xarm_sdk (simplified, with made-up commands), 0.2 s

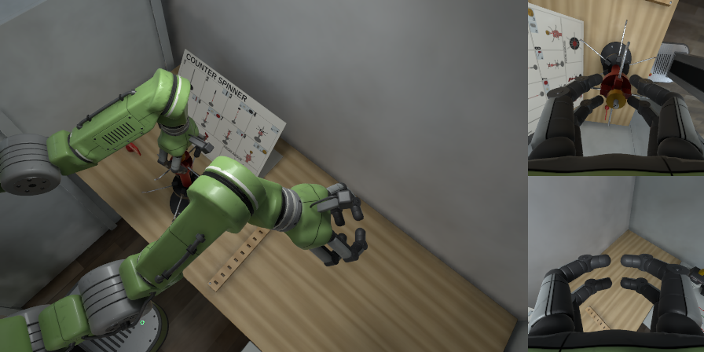R 549 -567 1400, 47 -67 -58, -82 -57 0, 11, tips 19 -14 130, 18 14 130, -18 14 131, -18 -14 131. L 577 -156 1155, 0 0 -100, -100 -4 0, 37, tips 18 26 147, 18 -27 146, -18 -27 146, -18 26 147. Base. Camera 306 -495 1938, 40 17 -90, 54 -84 8
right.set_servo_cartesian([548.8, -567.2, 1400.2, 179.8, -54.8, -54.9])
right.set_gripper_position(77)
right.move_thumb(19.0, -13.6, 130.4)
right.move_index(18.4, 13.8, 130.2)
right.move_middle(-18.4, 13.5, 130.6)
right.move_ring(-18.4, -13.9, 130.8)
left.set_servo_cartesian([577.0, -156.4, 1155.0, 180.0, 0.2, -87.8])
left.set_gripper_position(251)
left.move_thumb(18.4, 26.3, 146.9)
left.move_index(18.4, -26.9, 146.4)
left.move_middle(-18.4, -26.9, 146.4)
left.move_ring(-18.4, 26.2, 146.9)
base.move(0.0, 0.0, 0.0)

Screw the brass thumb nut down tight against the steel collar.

right.set_servo_cartesian([548.6, -567.3, 1400.2, 179.7, -54.8, -54.9])
right.move_thumb(18.9, -13.2, 130.0)
right.move_index(18.4, 13.5, 130.1)
right.move_middle(-18.4, 13.7, 130.7)
right.move_ring(-18.4, -14.1, 130.9)
left.set_servo_cartesian([575.5, -157.0, 1155.7, 179.9, 0.2, -90.3])
left.set_gripper_position(189)
left.move_thumb(18.4, 20.3, 146.9)
left.move_index(18.4, -21.9, 146.4)
left.move_middle(-18.4, -23.5, 146.4)
left.move_ring(-18.4, 20.2, 146.9)
base.move(-0.2, -0.1, 0.0)
